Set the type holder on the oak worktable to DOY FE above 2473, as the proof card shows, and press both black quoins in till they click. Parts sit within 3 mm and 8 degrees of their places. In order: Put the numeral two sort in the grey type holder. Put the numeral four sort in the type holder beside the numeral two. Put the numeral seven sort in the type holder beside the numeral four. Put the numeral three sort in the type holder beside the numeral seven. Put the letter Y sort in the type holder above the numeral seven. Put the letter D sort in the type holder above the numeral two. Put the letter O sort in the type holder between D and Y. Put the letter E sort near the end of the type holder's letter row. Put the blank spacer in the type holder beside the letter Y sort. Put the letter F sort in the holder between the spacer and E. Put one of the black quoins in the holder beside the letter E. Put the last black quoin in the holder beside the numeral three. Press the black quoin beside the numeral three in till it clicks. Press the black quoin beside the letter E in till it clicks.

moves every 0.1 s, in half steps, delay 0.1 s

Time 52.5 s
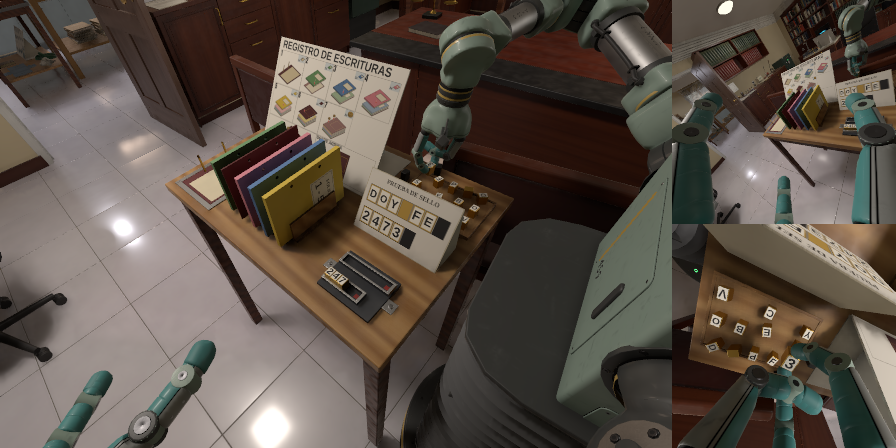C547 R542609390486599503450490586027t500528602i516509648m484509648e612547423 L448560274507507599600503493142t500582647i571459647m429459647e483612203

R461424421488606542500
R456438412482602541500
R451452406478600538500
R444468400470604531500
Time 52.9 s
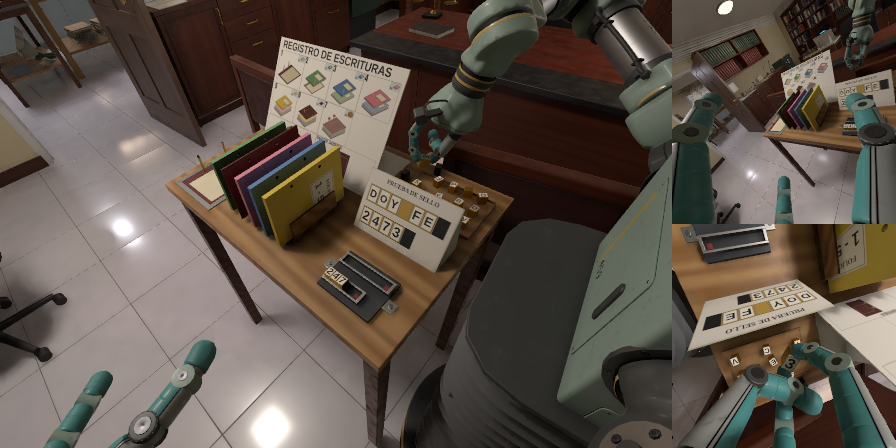C547 R534597376467594510511493599027t500528602i516509648m484509648e603542420 L448560274507507599600503493142t500582647i571459647m429459647e483612203

R439484394464606526500
R430502390456612517500
R424520388449618508500
R418540393444622495500
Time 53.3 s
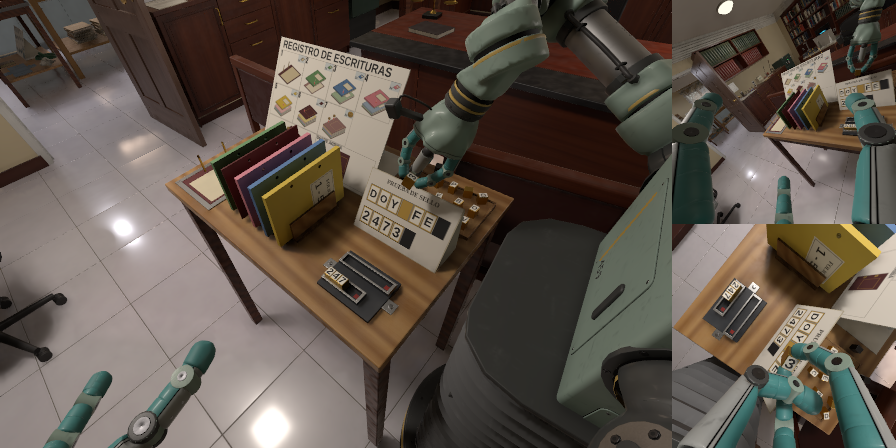C547 R522596357463592512569519570027t500528602i516509648m484509648e578542411 L448560274507507599600503493142t500582647i571459647m429459647e483612203

R416556402445624484500
R416570414448626476500
R416582426451626473500
R418592440459624474500
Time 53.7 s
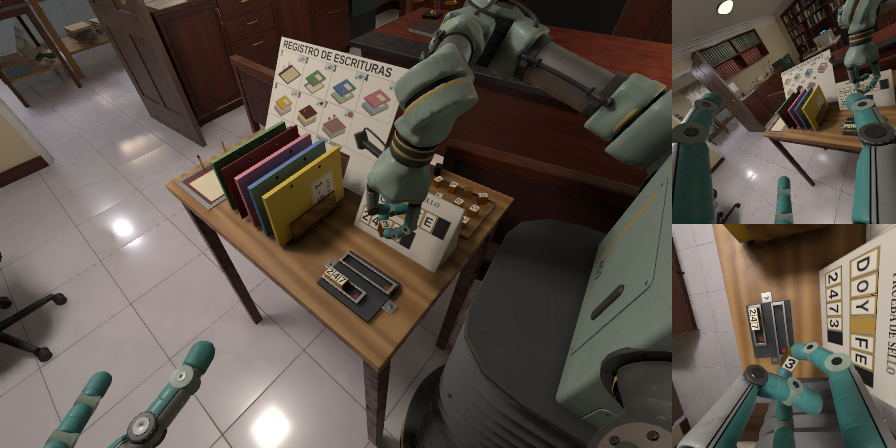C547 R507608341481598502598519496027t500528603i516509648m484510648e555556399 L448560274507507599600503493142t500582647i571459647m429459647e483612203

R424598455468620479500
R438584469477600485500
R459562482487572492500
R479534493493542497500
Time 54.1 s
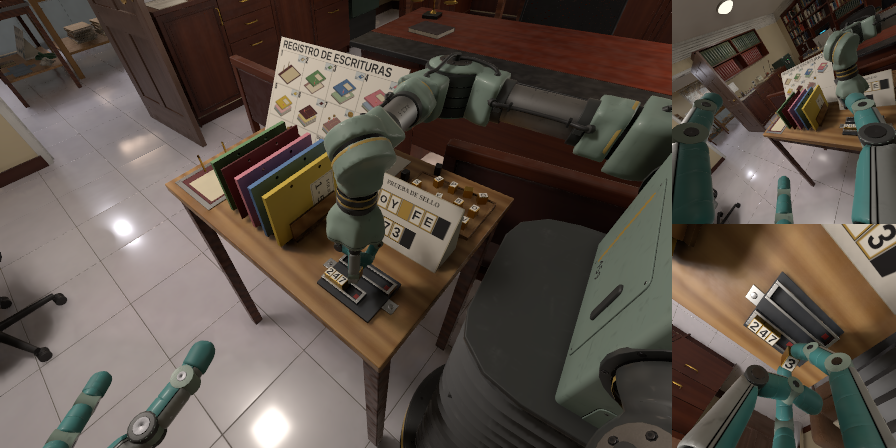C547 R495623334492600494578503437027t500528602i516509648m484510648e545572391 L448560274507507599600503493142t500582647i571459647m429459647e483612203

hold
R498502502
R502498502500500502500
R502498500500500502500
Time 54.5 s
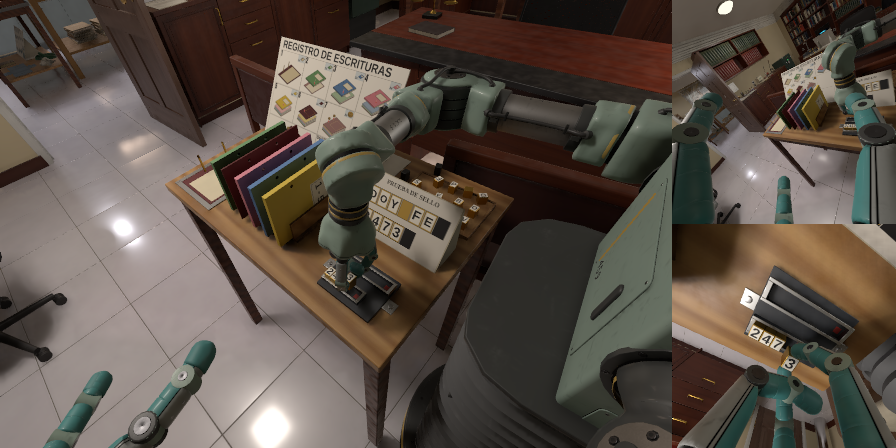C547 R494626334492599494572502431027t500528603i516509648m484510648e544574391 L448560274507507599600503493142t500582647i571459647m429459647e483612203

hold
hold
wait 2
R504496501
R504494501
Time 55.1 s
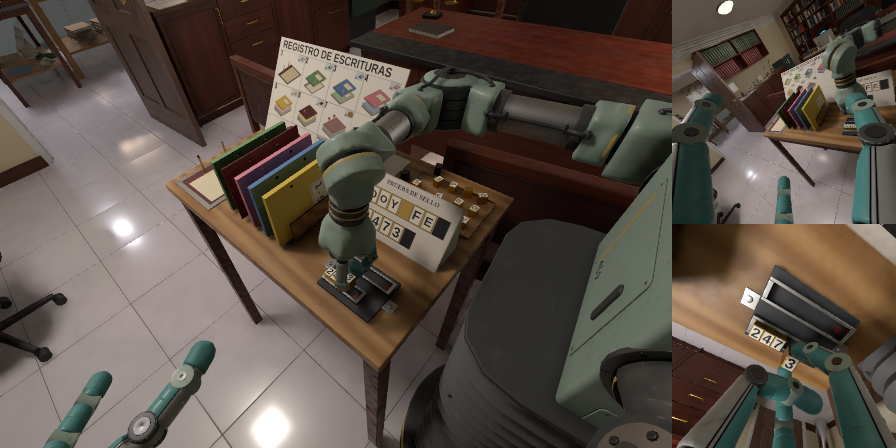C547 R494626334491599494572502431027t500528602i516509648m484510648e544574391 L448560274507507599600503493142t500582647i571459647m429459647e483612203

hold
hold
hold
R502504502498506502500
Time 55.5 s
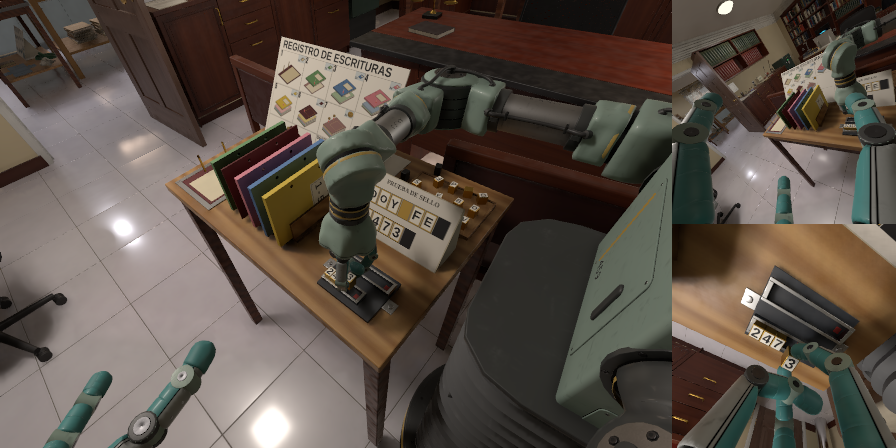C547 R494625334491599494572502431027t500528602i516509648m484510648e545574391 L448560274507507599600503493142t500582647i571459647m429459647e483612203

R505512503499510504500
R505518503497508507500
R505516503495504507500
R504512501
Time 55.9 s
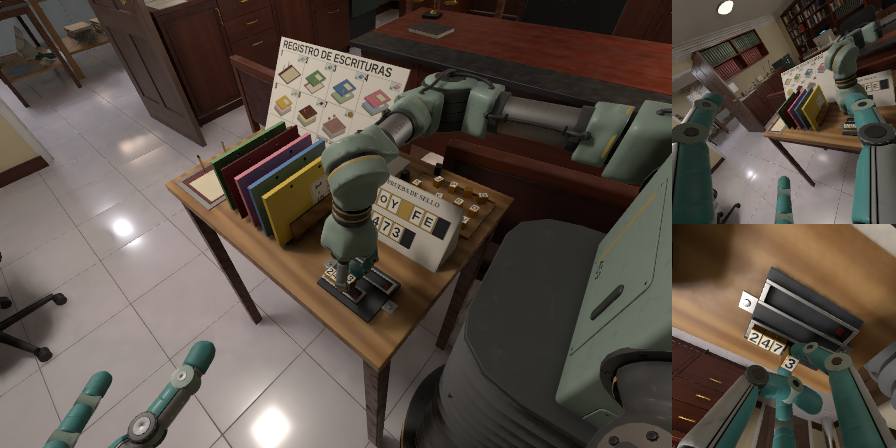C547 R494628334488599493569503428027t500528603i516509648m484510648e546577392 L448560274507507599600503493142t500582647i571459647m429459647e483612203

R504508501
R504504501
R504504501
R502504500505500495500
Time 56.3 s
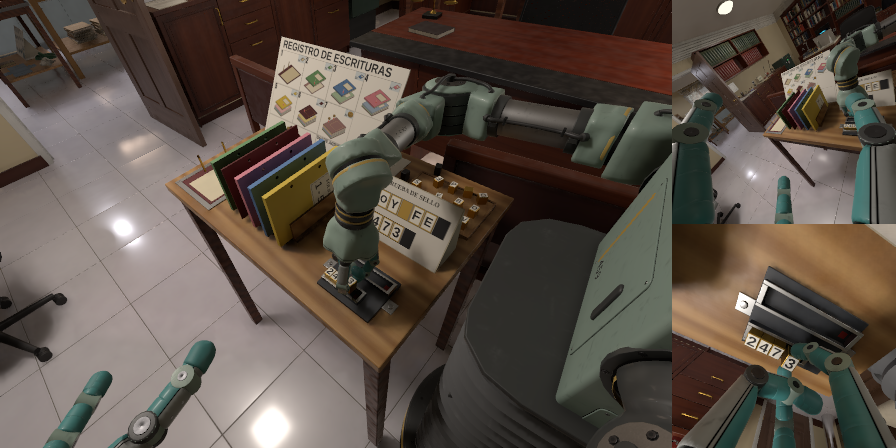C547 R494630335487599492569503428027t500528602i516509648m484510648e547579393 L448560274507507599600503493142t500582647i571459647m429459647e483612203

R498506498511500490500
R495508497516500485500
R493508497518500483500
R496506499514500488500
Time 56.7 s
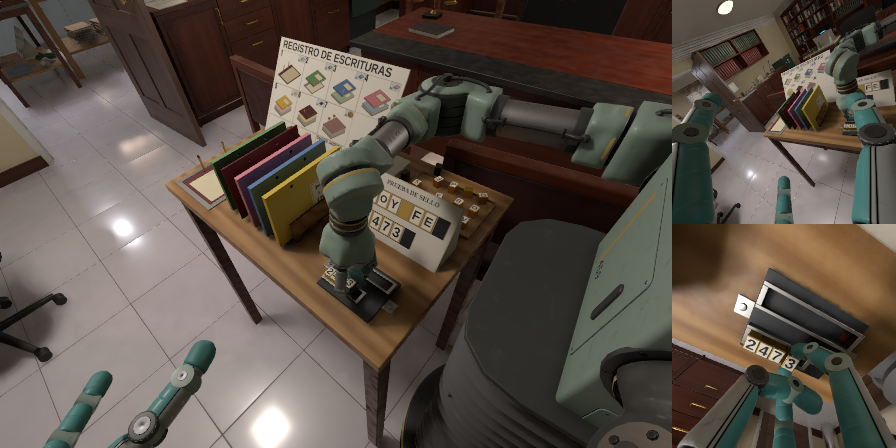C547 R493632334495600500570503428027t500528602i516509648m484510648e543576388 L448560274507507599600503493142t500582647i571459647m429459647e483612203

hold
hold
hold
R504496499
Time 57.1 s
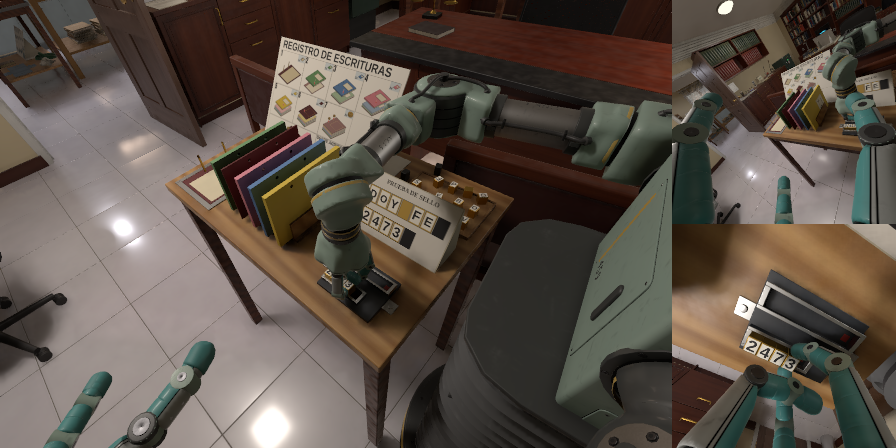C547 R493632334498600503570504428027t500528602i516509648m484510648e541574386 L448560274507507599600503493142t500582647i571459647m429459647e483612203

Ri504502500m497502499
Ri503502500
Rt500500499
Ri503502500m496502500
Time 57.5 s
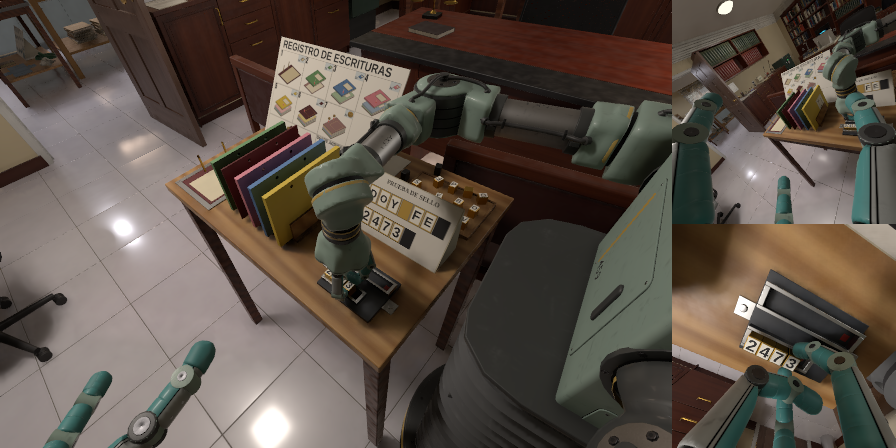C547 R493632334498600503570504428031t500528602i519510648m482511647e541574386 L448560274507507599600503493142t500582647i571459647m429459647e483612203

Rt500500501i502501499
Rt500500501i502501499
Ri501501499m499500500
hold
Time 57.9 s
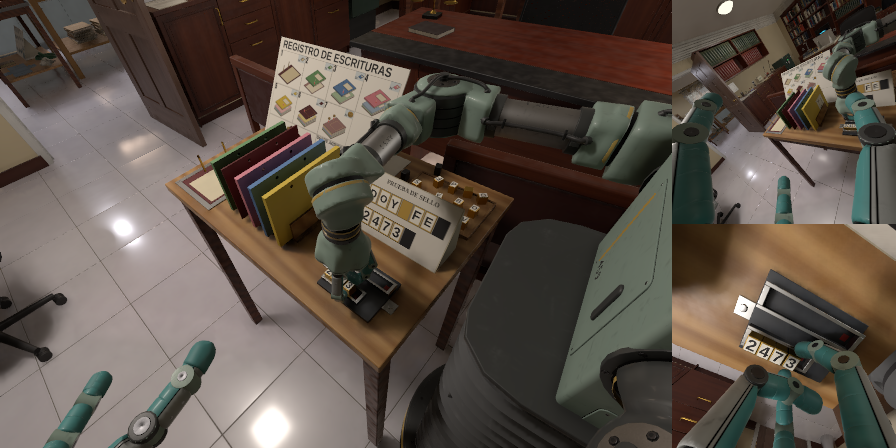C547 R493632334498600503570504428035t500528603i521512647m479513647e541574386 L448560274507507599600503493142t500582647i571459647m429459647e483612203

hold
Rt500500499
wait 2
R502484502t500500501
R505470503500502500500t500500501
R517446520497516507500e518482525
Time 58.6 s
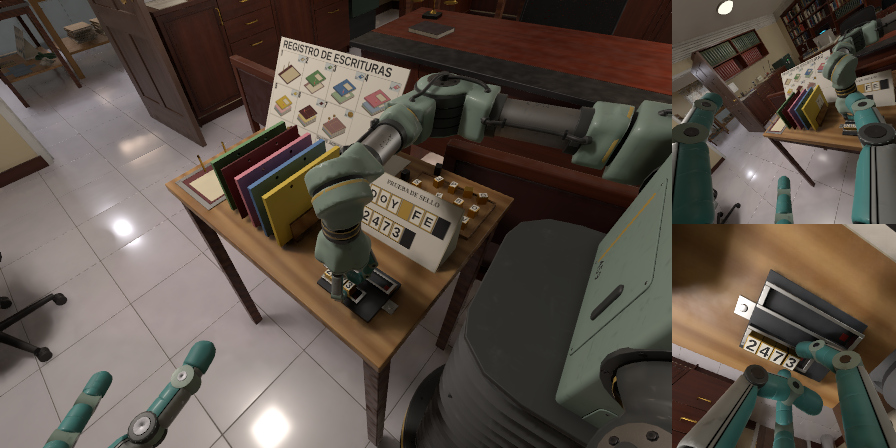C547 R493630334498600503569504428035t500528603i521512647m479513647e541573386 L448560274507507599600503493142t500582647i571459647m429459647e483612203

R536428539494532513500e539482553
R558412562492548528500t500500499e568484586
R575402577494556537500e586480598
R587404588497562545500
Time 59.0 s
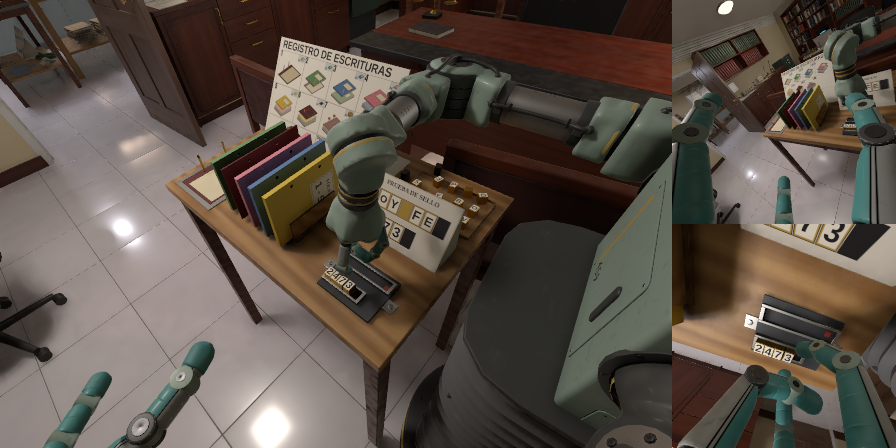C547 R501617343485599501549509414035t500528602i521512647m479513647e551570398 L448560274507507599600503493142t500582647i571459647m429459647e483612203

R591410591497564547500
R594420597496564541500t500500501
R595430600493562531500
R596444610485560519500
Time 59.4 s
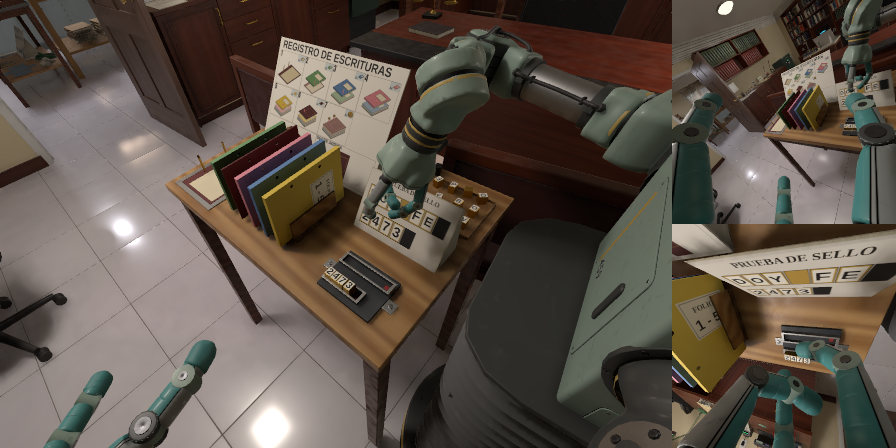C547 R516602360462592510510515402035t500528603i521512647m479513647e571566414 L448560274507507599600503493142t500582647i571459647m429459647e483612203

R595462617475560506500t500500499
R588490624461558494500t500500499
R578522625449556486500
R559560618438554481500t500500501
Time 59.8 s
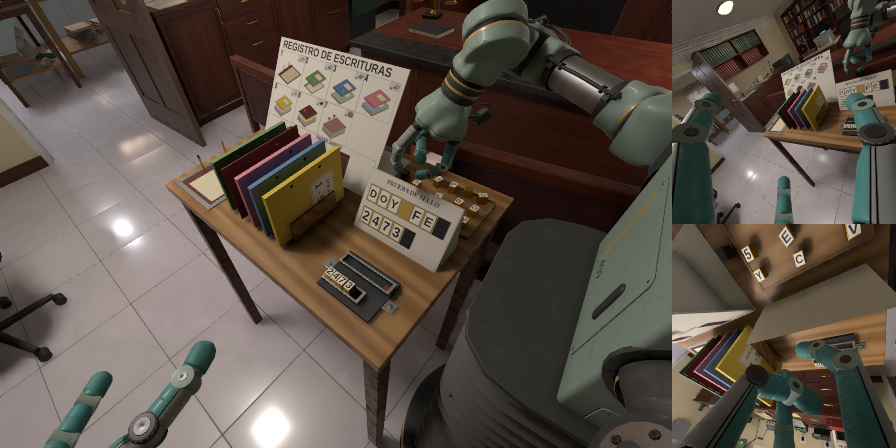C547 R531599381464593504475494403035t500529602i521512647m479513647e596572425 L448560274507507599600503493142t500582647i571459647m429459647e483612203

R539592607432552480500
R518614586434550482500
R503620568443548487500
R497598543460538490500t500500499
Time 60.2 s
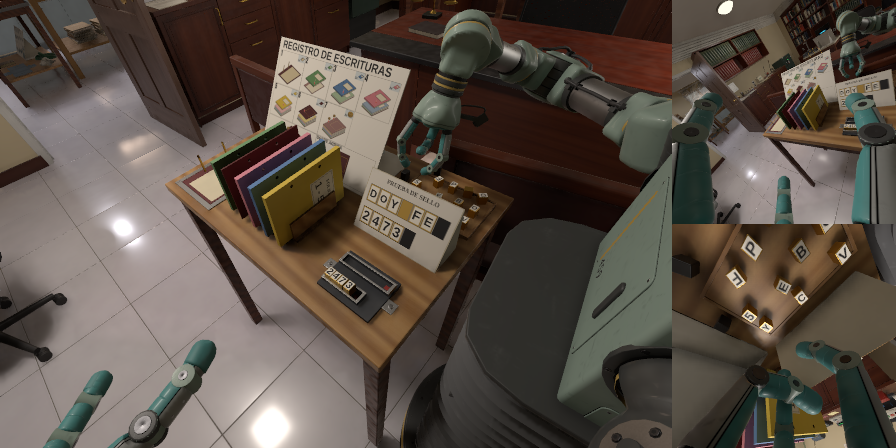C547 R535617396472593476446464424035t500529603i521512647m479513647e614590426 L448560274507507599600503493142t500582647i571459647m429459647e483612203

R496568525477528496500
R498534510490514498500
hold
Rt500500501
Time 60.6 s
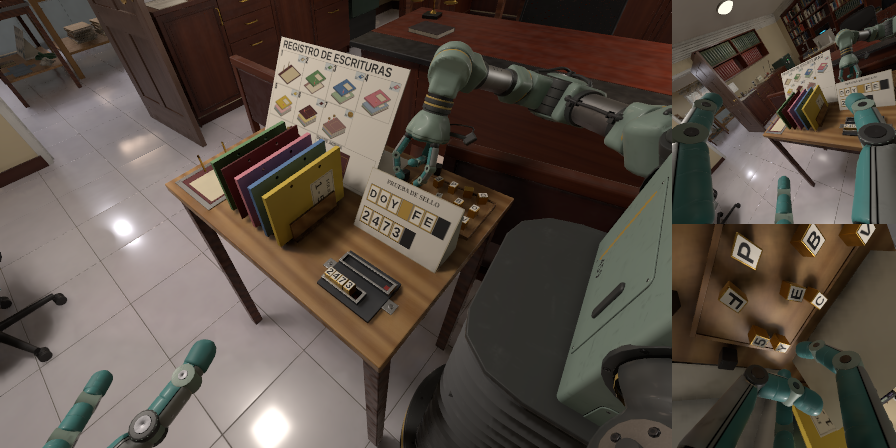C547 R535626400471591470436458436035t500529602i521512647m479513647e617597425 L448560274507507599600503493142t500582647i571459647m429459647e483612203

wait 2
Rt500500499
Rt500500499
R502506498500504500500
R502522498500508502500t500500501
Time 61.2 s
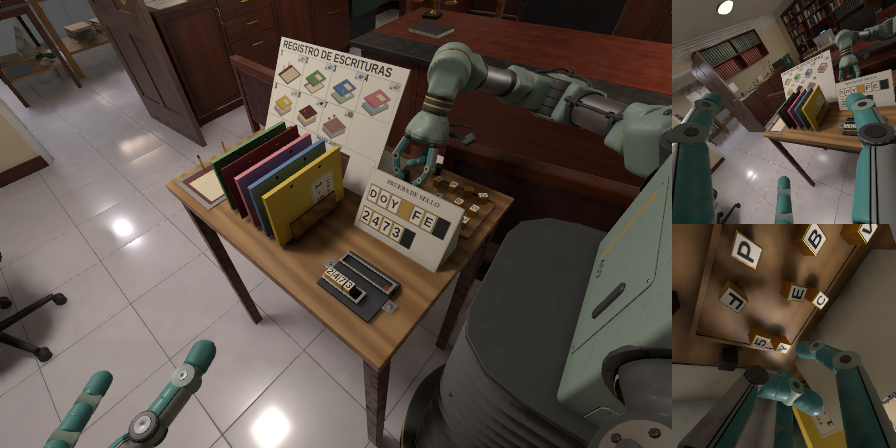C547 R534626399471591470436458436036t500529602i521512647m479513647e617597424 L448560274507507599600503493142t500582647i571459647m429459647e483612203

R502534498500510502500
R504536497500508500500
R504526499
R502518500t500500499
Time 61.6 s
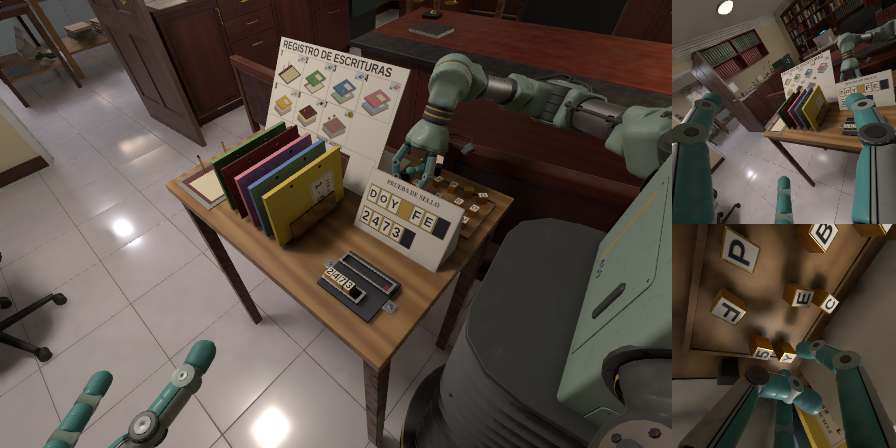C547 R534632399469591471433458439035t500529603i521512647m479513647e619601424 L448560274507507599600503493142t500582647i571459647m429459647e483612203

hold
R502504500
hold
Rt500500501
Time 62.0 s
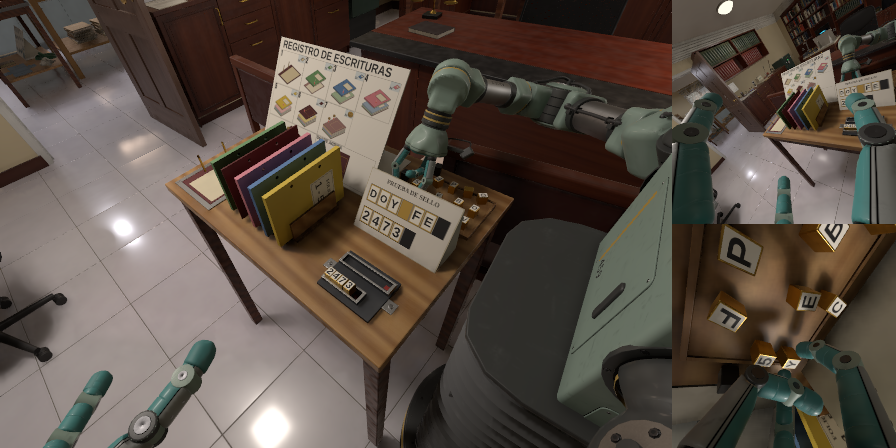C547 R534634399469591471433458439035t500529602i521512647m479513647e619601423 L448560274507507599600503493142t500582647i571459647m429459647e483612203

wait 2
Rt500500499i497498501m503498501
Rt500500499
hold
Rt500500501i496498500m503498500
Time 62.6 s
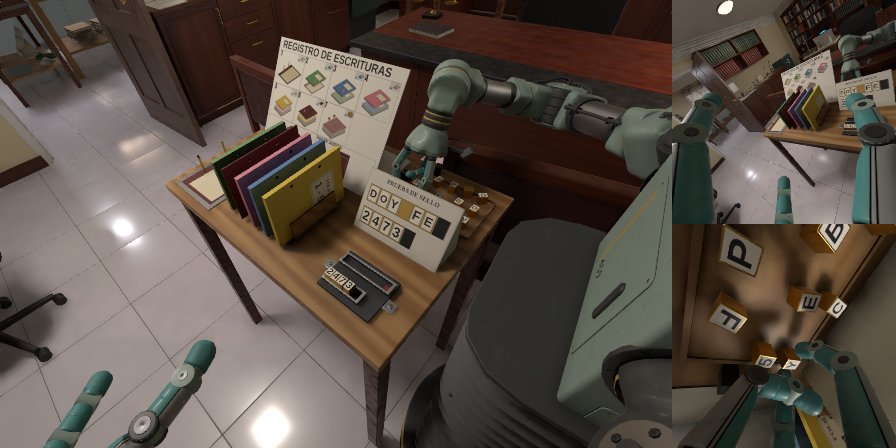C547 R534634399469591471433458439032t500529602i519511648m481511648e619601423 L448560274507507599600503493142t500582647i571459647m429459647e483612203

Ri496498500m504498500
Ri495497499m504497499
Ri495497499m505497499
Rt500500499
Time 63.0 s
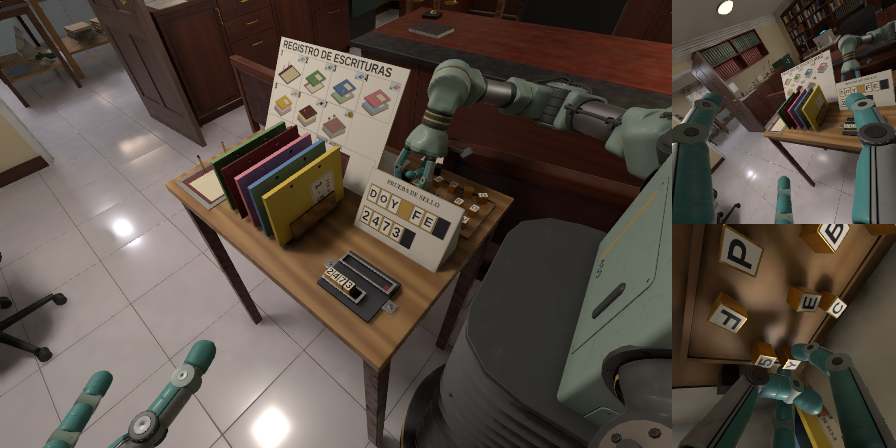C547 R534634399469591471433458439026t500529603i515508648m484509648e619601423 L448560274507507599600503493142t500582647i571459647m429459647e483612203

Ri494497498m505497499
Ri493497497m506498499
Ri492497497m507498498
Ri492498497m508498497
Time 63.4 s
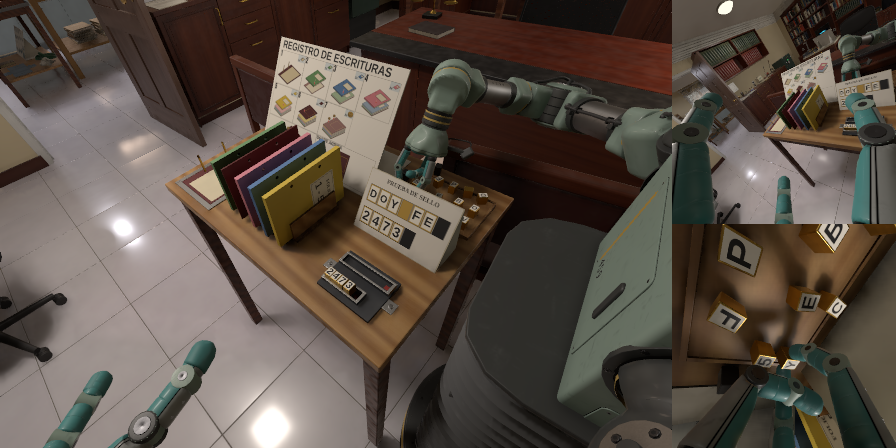C547 R534633399469591471433458439024t500529602i514507648m486508648e619601423 L448560274507507599600503493142t500582647i571459647m429459647e483612203

Ri492499497
Ri491500497
hold
hold
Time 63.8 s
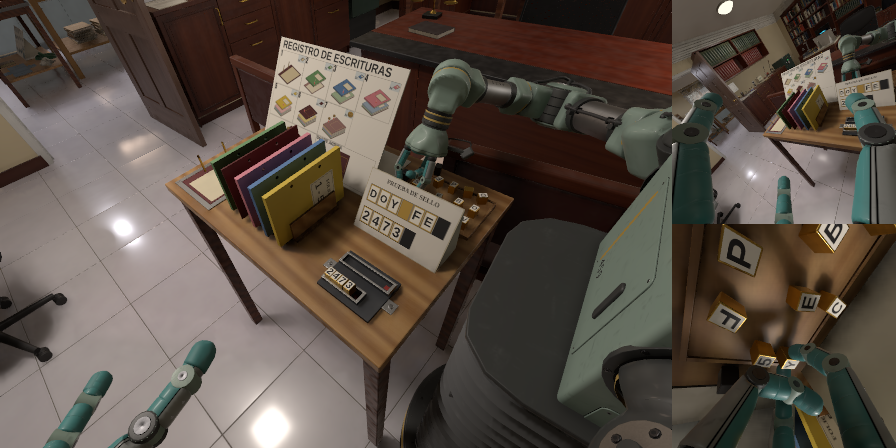C547 R534633399469591471433458439024t500529602i514507648m486508648e619601423 L448560274507507599600503493142t500582647i571459647m429459647e483612203

R502500500
hold
hold
hold
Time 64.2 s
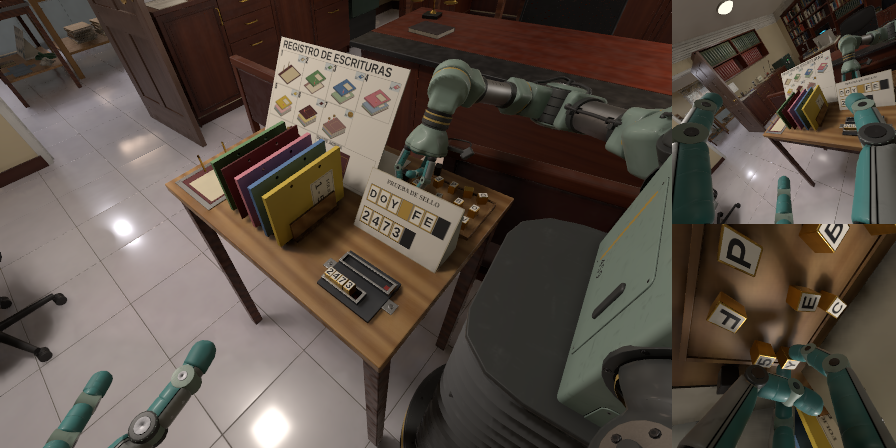C547 R534634399469591471433458439024t500529602i513508648m486508648e619601423 L448560274507507599600503493142t500582647i571459647m429459647e483612203

hold
R502480500
R504458499
R507430493504500501500
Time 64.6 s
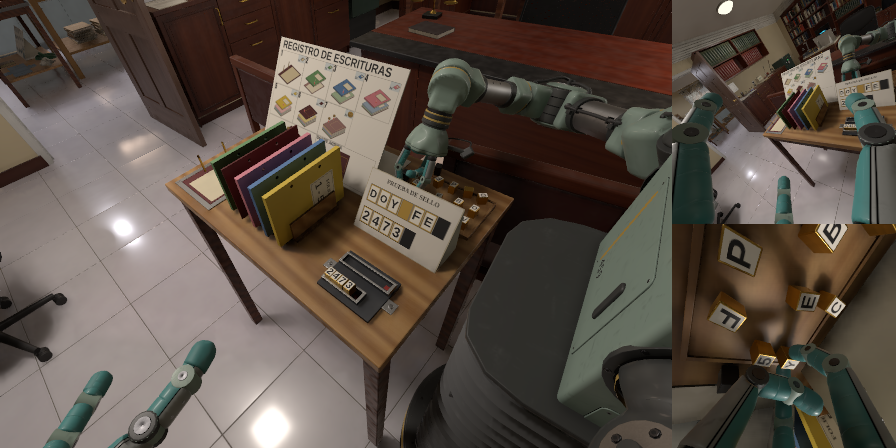C547 R534631399469591471433458439024t500529602i513507648m486507648e619600424 L448560274507507599600503493142t500582647i571459647m429459647e483612203

R511410482509500505500
R515388467521502507500
R513372455534504509500
R505366439546506509500
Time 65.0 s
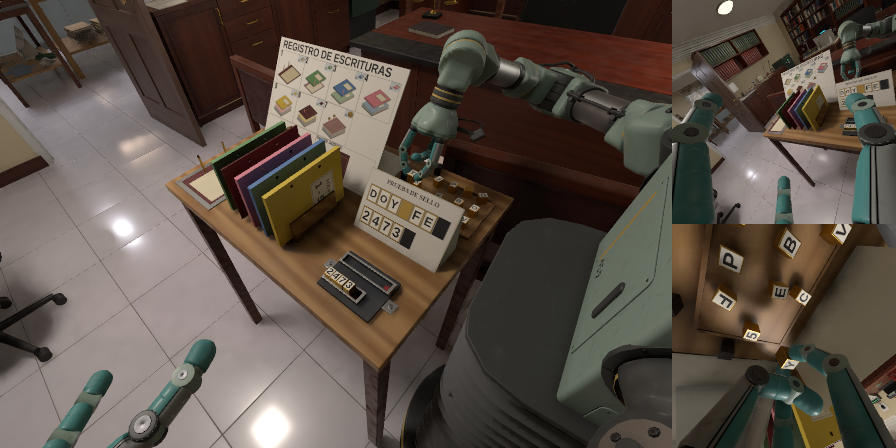C547 R536614395466592482434463435024t500529602i513507648m485507648e616591426 L448560274507507599600503493142t500582647i571459647m429459647e483612203

R492376424552506508500
R471402405548506509500
R451434392539504506500
R434480387
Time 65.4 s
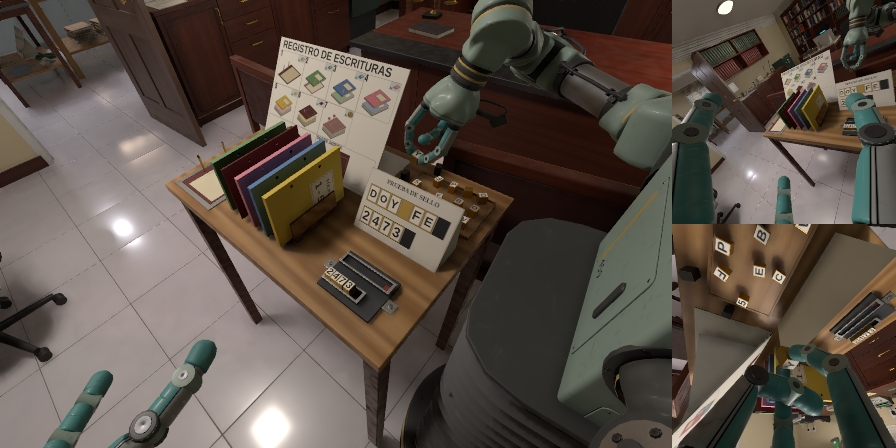C547 R532596381461592510433479429024t500529602i513507648m486507648e595571424 L448560274507507599600503493142t500582647i571459647m429459647e483612203

R424518392500498500500
R422552403477492497500
R424572413459488496500
R427586422447486496500
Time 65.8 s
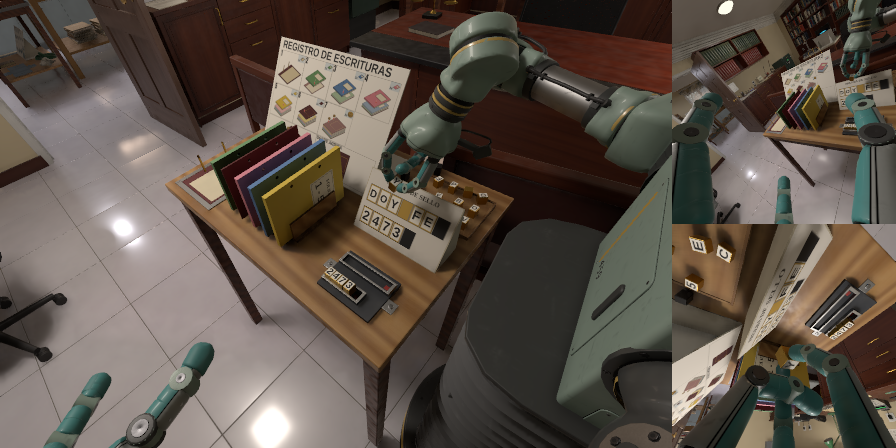C547 R518602363462593502435475429024t500529602i513507648m485507648e574576416 L448560274507507599600503493142t500582647i571459647m429459647e483612203

R430596430441486495500
R437600437447486496500
R447598444457488499500
R463578455472492502500
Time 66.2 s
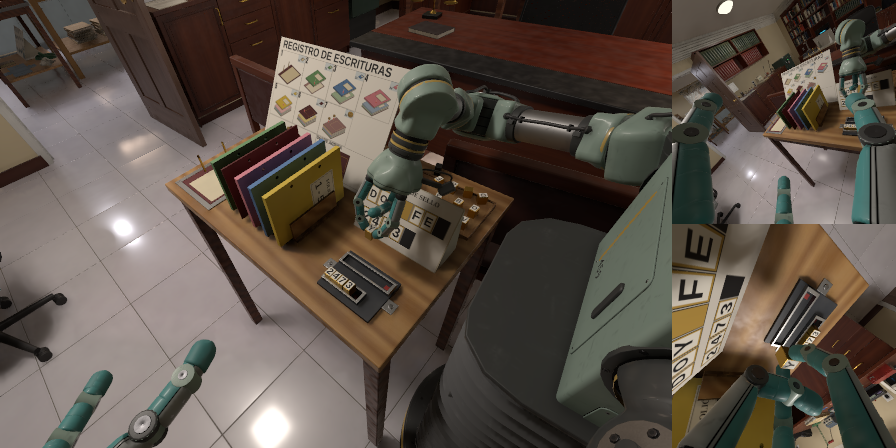C547 R506619350467589470439455435024t500529602i513507648m485507648e570602409 L448560274507507599600503493142t500582647i571459647m429459647e483612203

R479554469
R492528485
hold
hold
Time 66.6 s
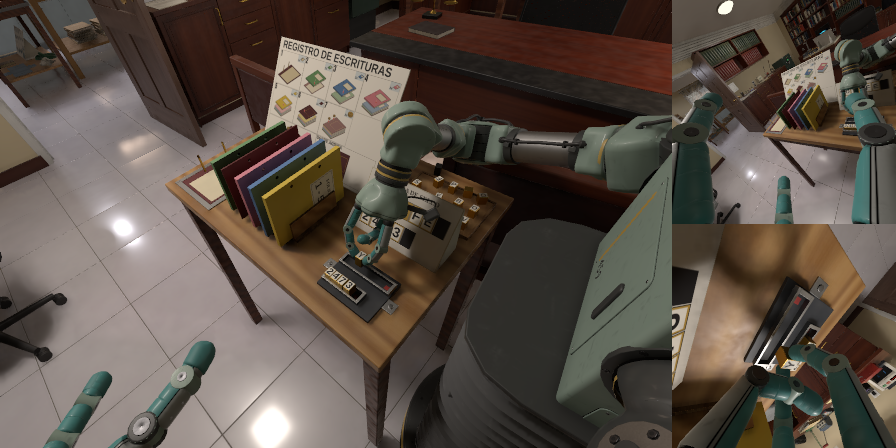C547 R503627346466587464440451437024t500529602i513507648m485507648e570610406 L448560274507507599600503493142t500582647i571459647m429459647e483612203

hold
R504504501502500498500
R504510501
R507516503500500500500
R507516503497500505500
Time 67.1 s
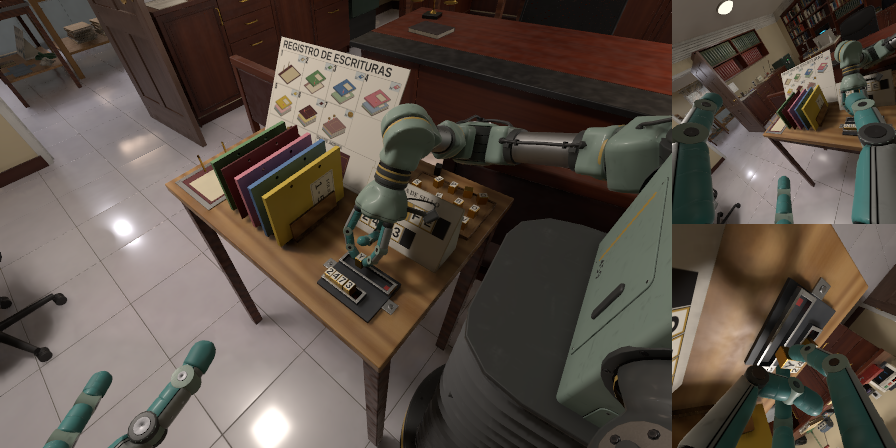C547 R503628346467588465440452436024t500529602i513507648m485507648e571611405 L448560274507507599600503493142t500582647i571459647m429459647e483612203

R505514503
R504508501
R504504501
R504502501
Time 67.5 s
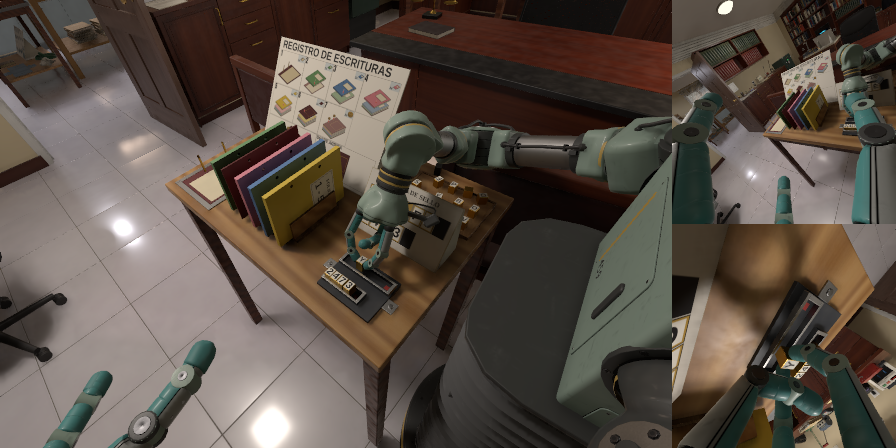C547 R503631346465586463441450437024t500529602i513507648m485507648e573614405 L448560274507507599600503493142t500582647i571459647m429459647e483612203

R502502500505500495500
R500504498512500488500
R497504494518500483500
R497506494520500483500
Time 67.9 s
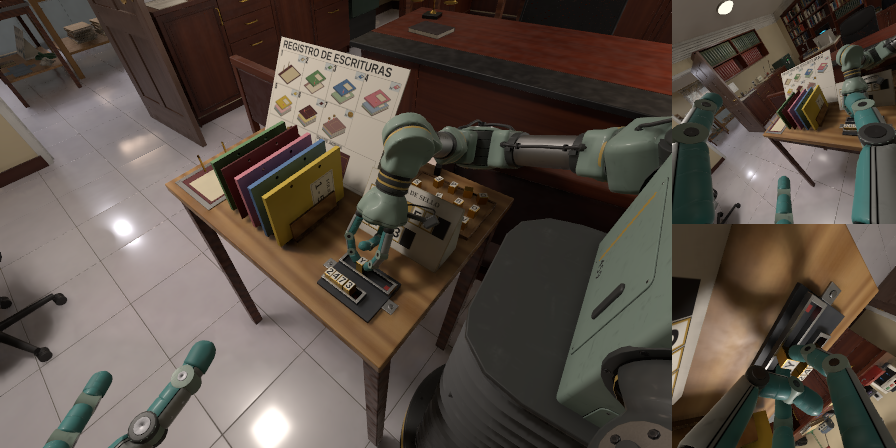C547 R503632346469589467439455435024t500529602i513508648m485507648e570610405 L448560274507507599600503493142t500582647i571459647m429459647e483612203

R499504496514500488500
hold
hold
hold
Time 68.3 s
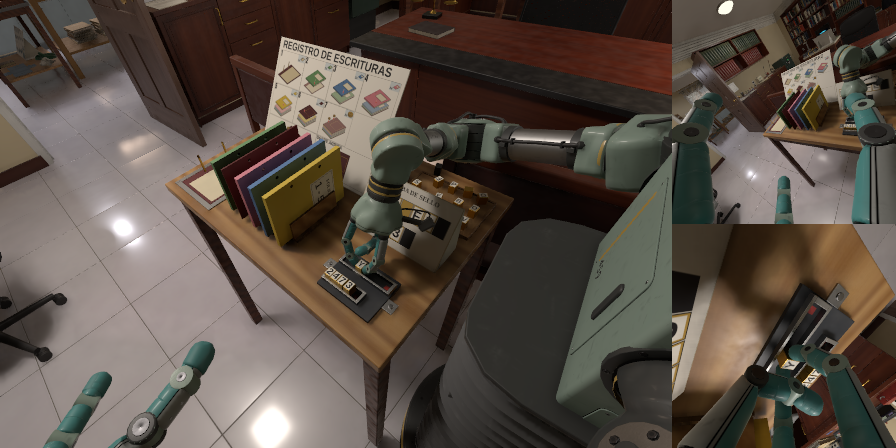C547 R503633346475593474436464432024t500529602i513508648m485507648e566606404 L448560274507507599600503493142t500582647i571459647m429459647e483612203

hold
Ri503502500m497502500
hold
hold
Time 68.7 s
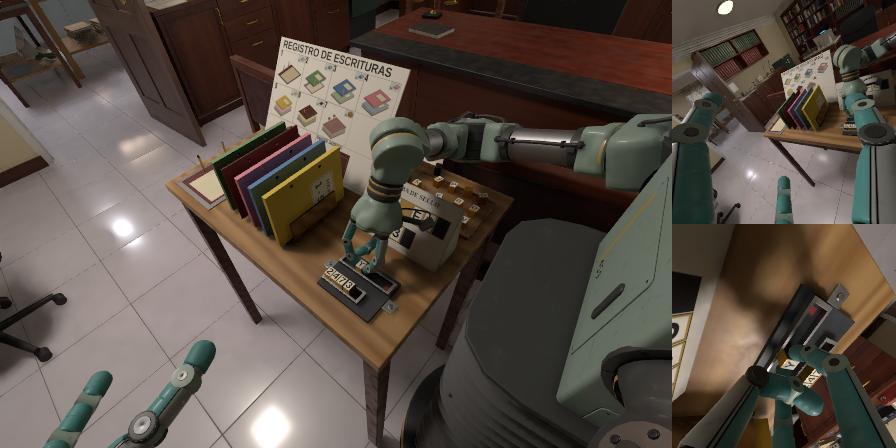C547 R503633346475593474436464432026t500529602i514508648m484508648e566606404 L448560274507507599600503493142t500582647i571459647m429459647e483612203

Ri503502500m497502500
Rt500500501i503502500
Ri503502500m497502500
Ri503502499m497503499
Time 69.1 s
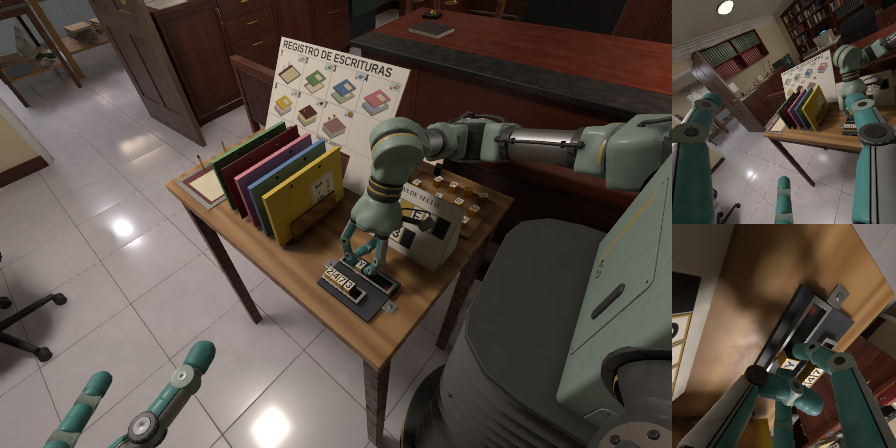C547 R503633346475593474436464432031t500529603i518511648m481510648e566606404 L448560274507507599600503493142t500582647i571459647m429459647e483612203

Ri503502499
Rt500500499
hold
Ri501500500
hold
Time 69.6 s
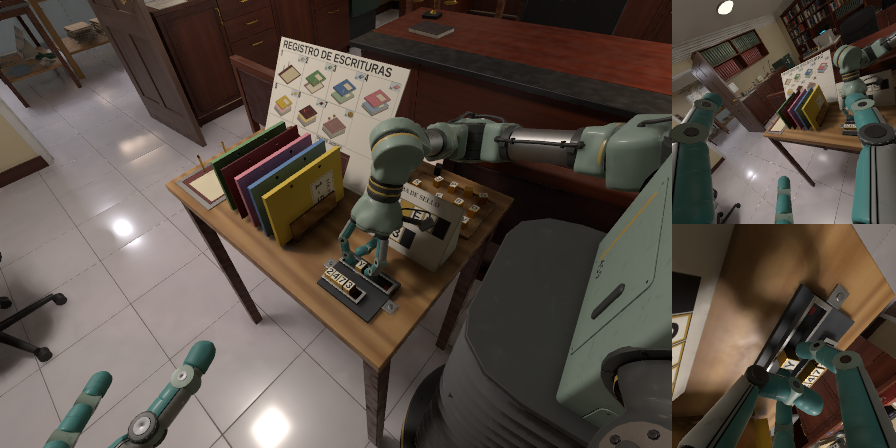C547 R503633346475593474436464432036t500529602i521512647m479512647e566606404 L448560274507507599600503493142t500582647i571459647m429459647e483612203

Rt500500501
R502496500
R502484500
R506468499t500500499
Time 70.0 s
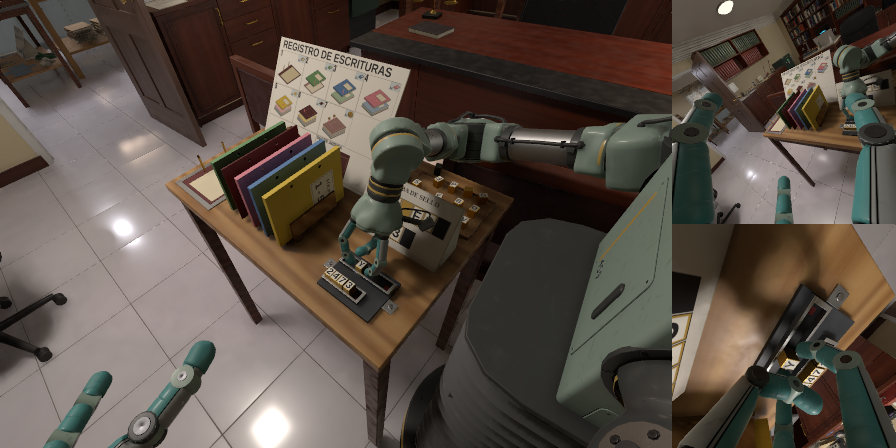C547 R503633346475593474436464432036t500529603i521512647m479512647e566606404 L448560274507507599600503493142t500582647i571459647m429459647e483612203

R520444501500494500500t500499500
R539424504502488502500
R562406510509484503500
R580394518515482504500
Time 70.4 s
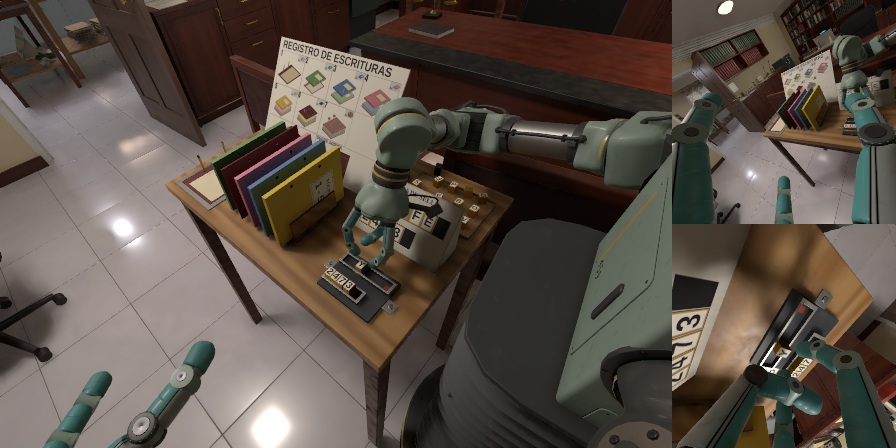C547 R508622346476594474440465428035t500528603i521512647m479512647e566598407 L448560274507507599600503493142t500582647i571459647m429459647e483612203

R591392526521480505500e520406537
R599396535525480506500t500501499e530404538
R606410546525480506500e551408543
R612424557523480506500e574420547
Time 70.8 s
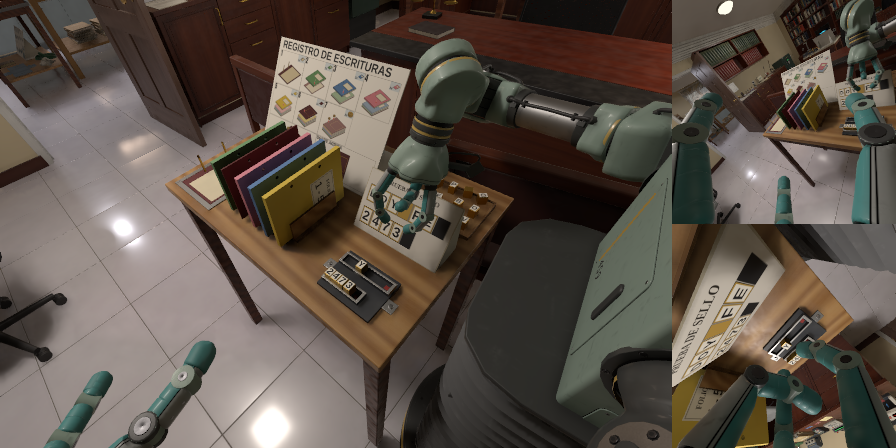C547 R524604352474595484450473417036t500528602i521512647m479512647e571582414 L448560274507507599600503493142t500582647i571459647m429459647e483612203

R616444571519480503500
R618462581512478500500
R617486587502476498500t500500501
R615508589493474493500
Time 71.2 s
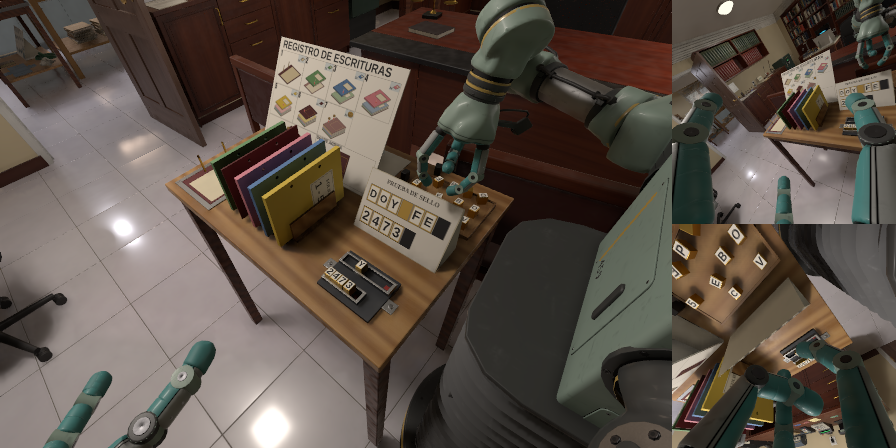C547 R544596365474596489462480410036t500529602i521512647m479512647e591574423 L448560274507507599600503493142t500582647i571459647m429459647e483612203

R609534590482474491500
R601554589478474487500t500499500
R592574583472474486500
R583590576472472486500
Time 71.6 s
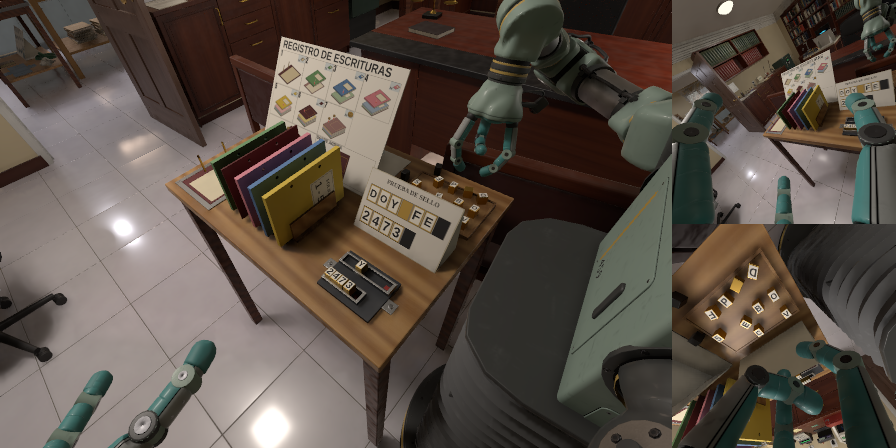C547 R562605380483595474475470408035t500528602i521512647m479512647e624583427 L448560274507507599600503493142t500582647i571459647m429459647e483612203

R570602562474474488500
R558604550481476493500
R541584532487482496500
R527560518494488499500
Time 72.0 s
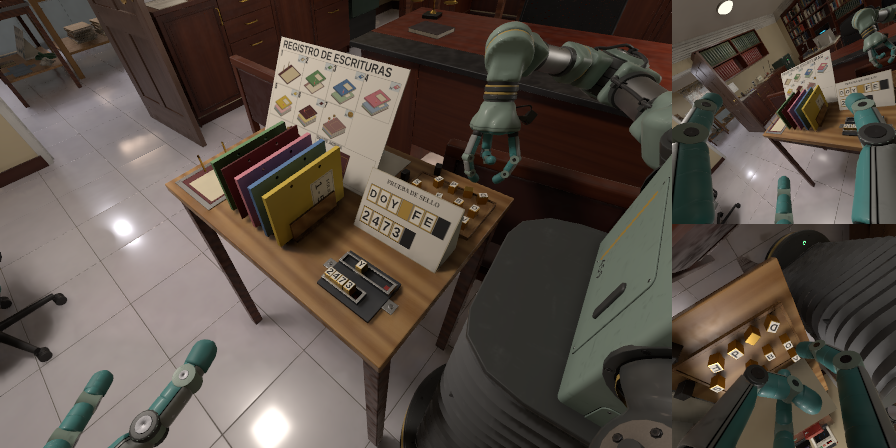C547 R573622389493591459486458410035t500528603i521512647m479512647e644587423 L448560275507507599600503493142t500582647i571459647m429459647e483612203

R513530506t500500499
R504512501
Rt500501500
hold
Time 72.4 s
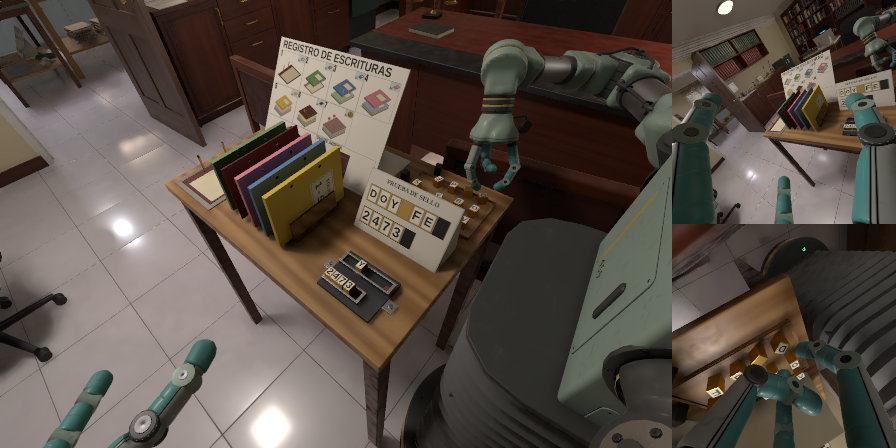C547 R574626390495591458489457410036t500528602i521512647m479512647e646588422 L448560274507507599600503493142t500582647i571459647m429459647e483612203

R502498500
R502500500500498500500
R502514500500496500500
R500530498500492500500
R500536498
